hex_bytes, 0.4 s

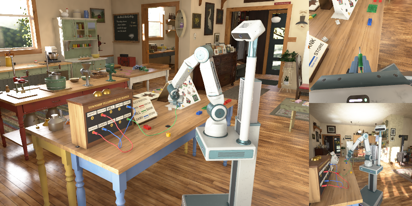R 182 565 1905, 24 72 65, 94 0 -35, 12. Base. Camera 746, 0 27 96, 100 1 0

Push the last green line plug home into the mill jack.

5F257644BA527CA584FEF800800800
